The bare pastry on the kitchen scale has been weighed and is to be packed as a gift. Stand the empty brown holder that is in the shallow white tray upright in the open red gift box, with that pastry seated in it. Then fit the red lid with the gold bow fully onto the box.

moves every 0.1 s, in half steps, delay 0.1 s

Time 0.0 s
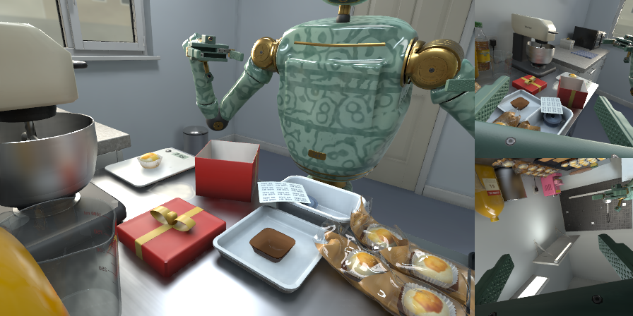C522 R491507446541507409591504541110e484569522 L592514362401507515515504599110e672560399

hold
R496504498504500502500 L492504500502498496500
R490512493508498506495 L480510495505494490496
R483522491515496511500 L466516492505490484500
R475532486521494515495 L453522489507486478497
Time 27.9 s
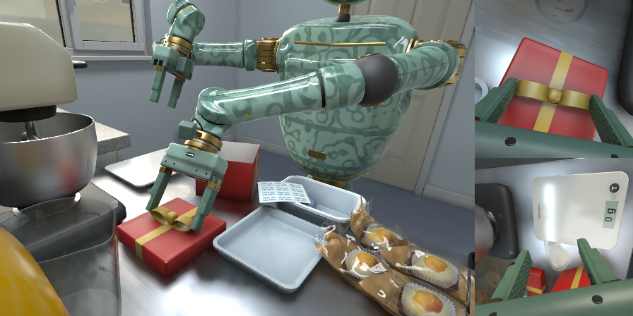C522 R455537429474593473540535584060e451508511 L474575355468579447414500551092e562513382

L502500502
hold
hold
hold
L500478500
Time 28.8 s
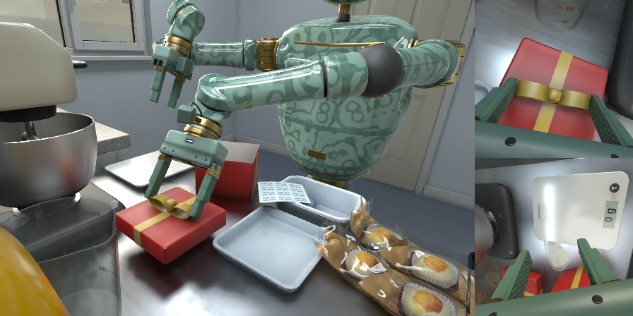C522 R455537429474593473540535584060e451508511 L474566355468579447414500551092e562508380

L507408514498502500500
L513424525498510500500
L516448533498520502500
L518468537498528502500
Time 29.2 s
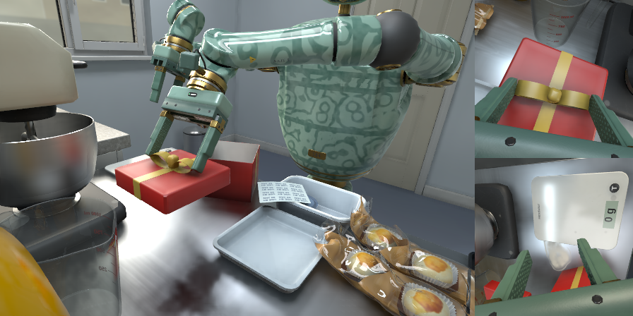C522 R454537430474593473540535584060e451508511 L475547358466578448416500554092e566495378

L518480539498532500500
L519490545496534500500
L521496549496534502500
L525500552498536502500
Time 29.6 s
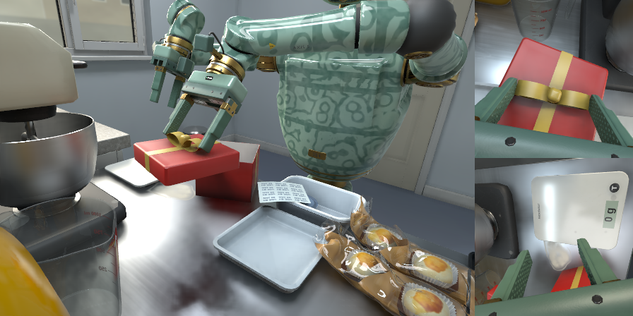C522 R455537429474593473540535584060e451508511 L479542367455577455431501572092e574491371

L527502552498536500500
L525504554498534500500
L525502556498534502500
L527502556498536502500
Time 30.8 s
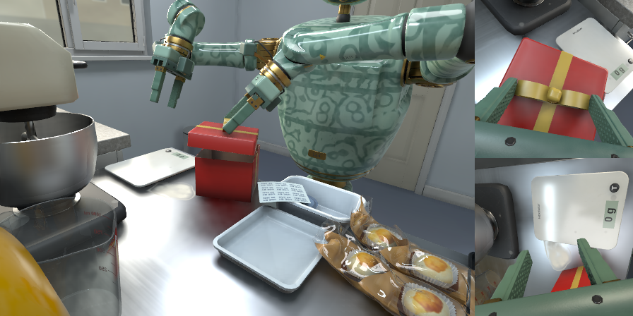C522 R455537429474593473540535584060e451508511 L497544402432574496501506600092e590492360

L518506529
L511504517
L504500506
hold
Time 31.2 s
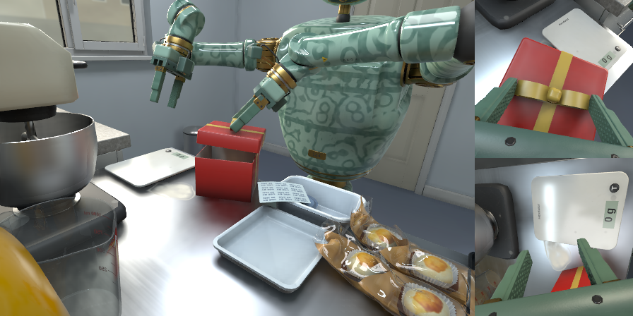C522 R455537429474593473540535584060e451508511 L500545409432574499505506600092e590493360

hold
L500506498
L502514496500502502500
L502518498
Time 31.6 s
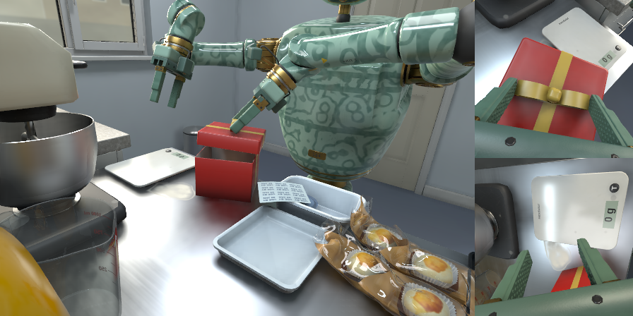C522 R455537429474593473540535584060e451508511 L500546409432574499505506600092e590493360

L500514500
L494506498500500502500
L490502493
L490500491
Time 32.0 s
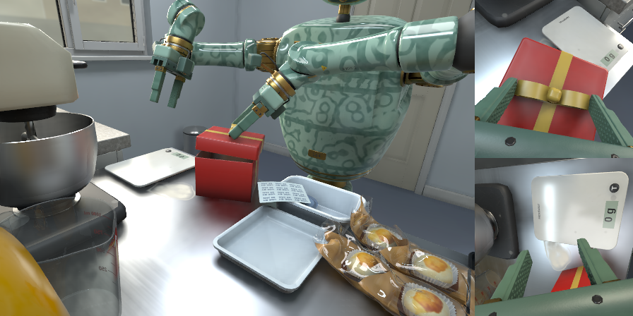C522 R455537429474593473540535584060e451508511 L499549408431573499506506600092e590496360

L490502493500500498500
L490504493502500492500
L492506496507500488500
L494508498509500490500
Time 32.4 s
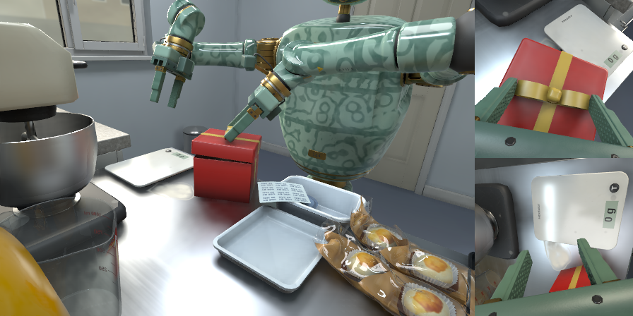C522 R455537429474593473540535584060e451508511 L497550406434575501506504600092e589496360

L498510500506500492500
L500506500
L500502500500500498500
hold
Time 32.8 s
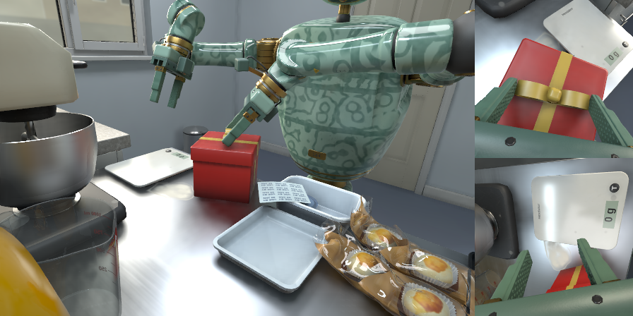C522 R455537429474593473540535584060e451508511 L496552406438578504506500600092e588497361

hold
L502504500
L504512502500498500500
L504516502
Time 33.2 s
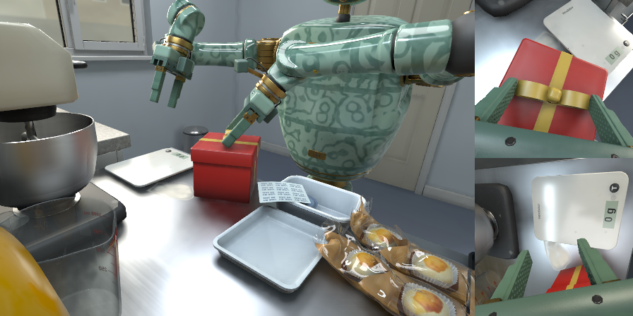C522 R455537429474593473540535584060e451508511 L497553406438579504506500600092e588497361

L502514500
L500512500
L500510500
L500508500
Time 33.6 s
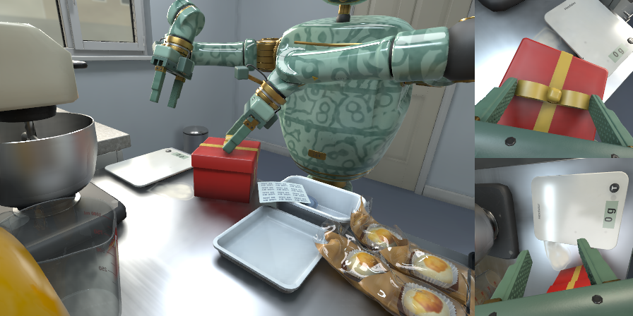C522 R455537429474593473540535584060e451508511 L497556406439579503505500600092e587499361

L500504500
L502502502
hold
hold
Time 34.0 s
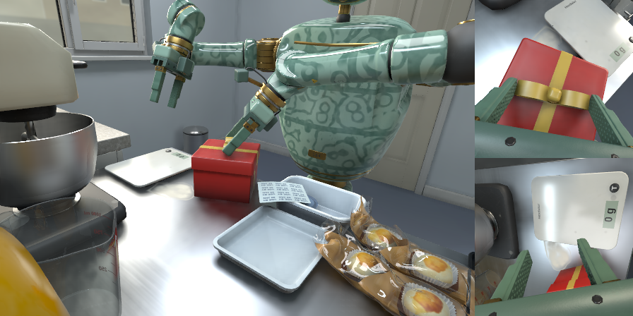C522 R455537429474593473540535584060e451508511 L497557406438579503505500600092e587500361

hold
L500500500
L500504500
L500508500
L502510500e500500500
L502510500e496498502
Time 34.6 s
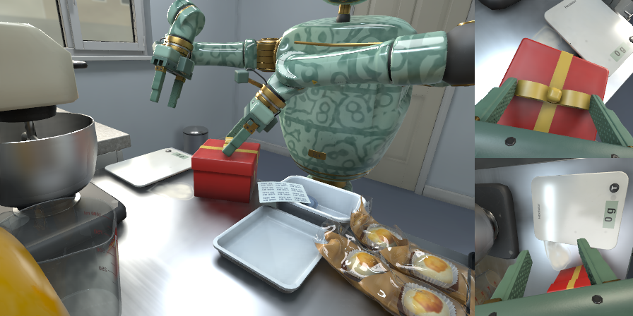C522 R455537429474593473540535584060e451508511 L497558406438579503505500600092e587501361

hold
L500498500
L500498500
hold
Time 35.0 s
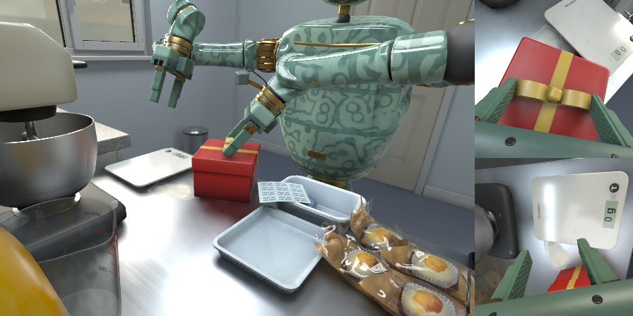C522 R455537429474593473540535584060e451508511 L497558406438579503505500600092e587500360

hold
hold
hold
L502500500500500500516
L502496500
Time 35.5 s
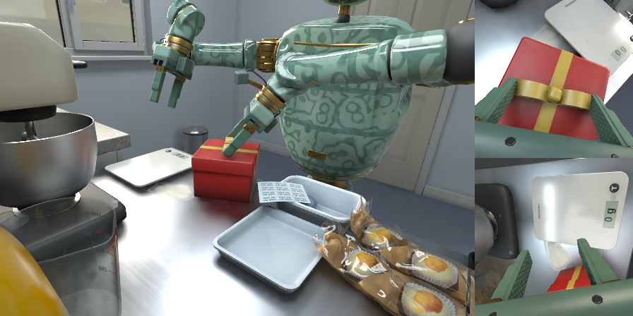C522 R455537429474593473540535584060e451508511 L497558406438579503505500600093e587500361

L504480500
L508460500
L522444501
L536434502
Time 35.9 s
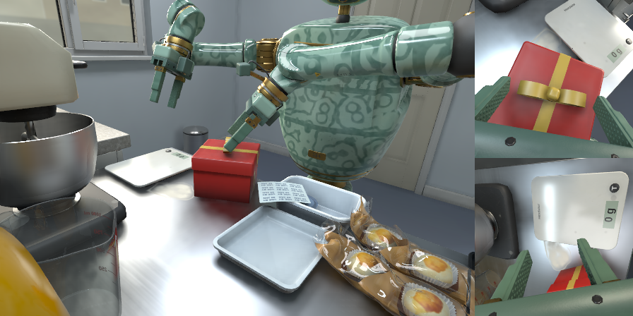C522 R454537429474593473540535584060e451508511 L498552406438579503505500600108e588497360

L552434503
L560438504
L558446503
L550456503
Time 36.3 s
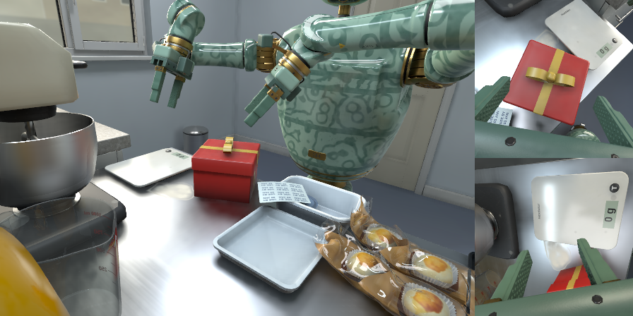C522 R455537429474593473540535584060e451508511 L509538406438578503505500600108e597489358

L536468502
L524480501
L512490501
L504496500
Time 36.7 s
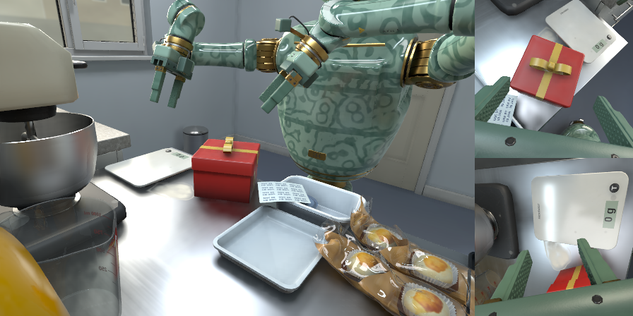C522 R455537429474593473540535584060e451508511 L516532407438579503505500600108e605485357

hold
hold
hold
hold
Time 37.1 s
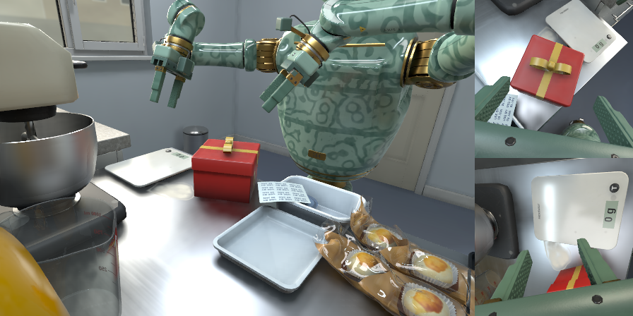C522 R455537429474593473540535584060e451508511 L516532406438579503505500600108e605484357

hold
hold
hold
hold
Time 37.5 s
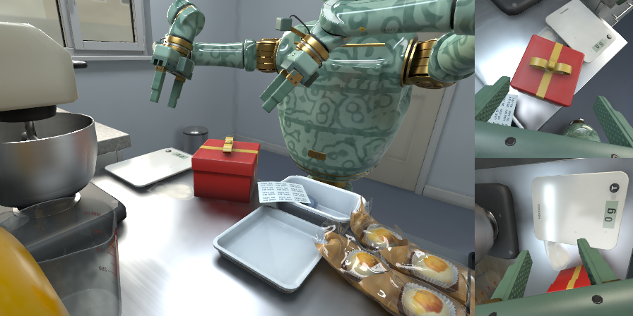C522 R455537429474593473540535584060e451508511 L516532406438579503505500600108e605484357

hold
hold
hold
hold
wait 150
done
